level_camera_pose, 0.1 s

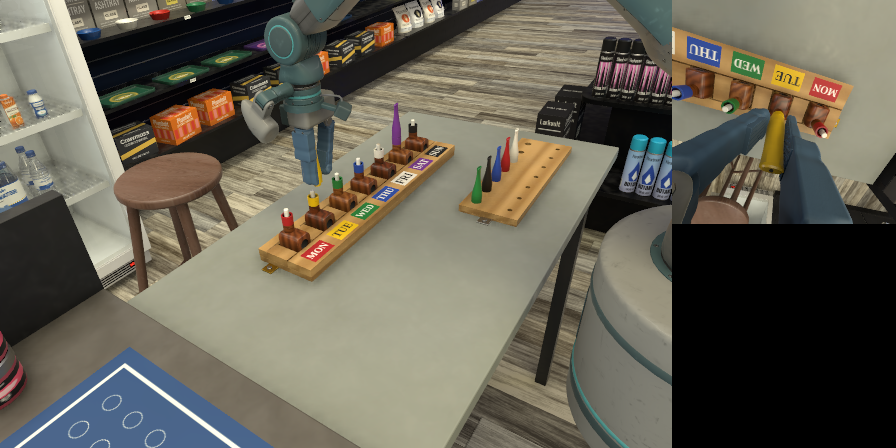R -78 426 814, 0 100 -2, -60 -1 -80, 19. Base. Camera 559, -4 55 84, 100 8 0
R481607454500600498440499420019 B500500500

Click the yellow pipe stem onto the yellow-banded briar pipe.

R478608455499600498440498420000
